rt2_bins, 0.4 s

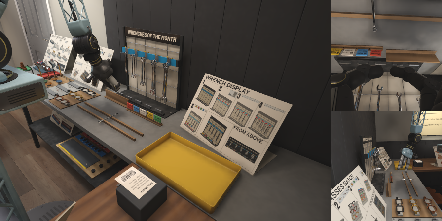R 545 -51 1003, 44 -4 -90, 14 99 2, 12, tips 0 -19 157, 30 125 156, 0 16 160, -30 125 157. Camera -171 -827 1437, 75 46 -48, 53 -84 3

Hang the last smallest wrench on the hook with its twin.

0 94 120 103 137 166 131 235 128 128 128 128 128 128 128 128 128 128 128 128
